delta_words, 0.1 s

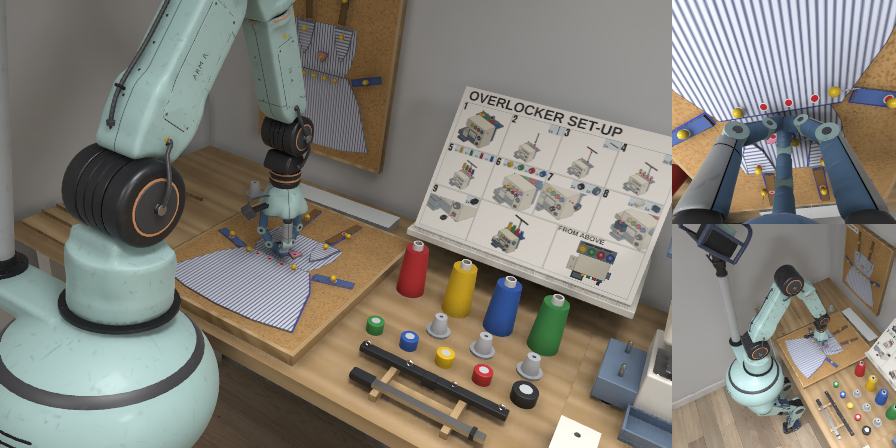R -51 647 1029, 0 100 0, -30 0 95, 0, tips 0 -8 145, 5 3 145, -6 4 145. Base. Camera 668, 5 49 87, 100 -9 0

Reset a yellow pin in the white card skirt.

R down 1 open 16t500490501i510506501m491505501 B500500500
